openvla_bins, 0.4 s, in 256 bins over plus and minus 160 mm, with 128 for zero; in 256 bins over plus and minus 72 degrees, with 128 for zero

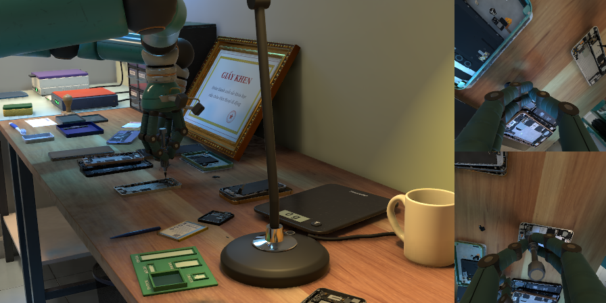R -126 2 1287, 3 97 24, -77 18 -61, 4, tips 0 -10 145, 12 10 146, -12 12 146. L -152 6 1442, -17 98 1, -34 -5 -94, 0, tips 0 6 145, 12 -4 146, -12 -3 146. Base. Camera 391, -2 -97 -25

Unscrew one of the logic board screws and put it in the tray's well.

128 128 126 131 203 147 0 128 133 125 128 124 126 128 124 126 128 128 128 128 128 128 0 128 128 128 128 128 128 128 128 128 128 128 128
